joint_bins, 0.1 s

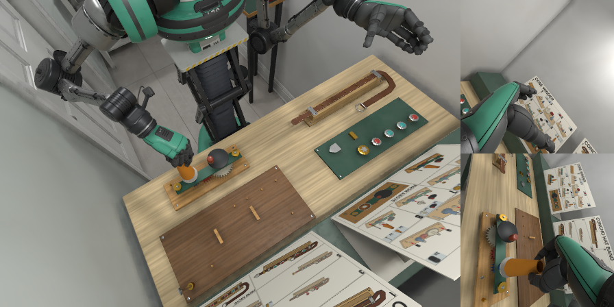R joints -23 61 23 136 64 -66 -24, 374 -294 194, 24 -23 -94, 64 76 -2, 14, tips 14 27 124, 15 66 125, 6 45 62, -10 43 56, -22 42 51. L joints 2 -1 16 140 19 -55 74, 486 260 391, 80 -60 -5, -60 -80 -2, 96, tips 15 12 123, 21 -106 124, 4 -106 125, -13 -107 122, -28 -104 102. Torso joints 400. Base. Camera 684 -247 770, -40 14 -91, 51 86 -9

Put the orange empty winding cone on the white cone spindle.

128 128 127 127 127 129 128 1 128 128 128 128 128 128 128 128 128 128 128 128 128 128 128 128 128 128 128 128 128 128 255 128 128 128 128 128 128 128 128 128 128 128 128 128 128 128 128 128 128 128
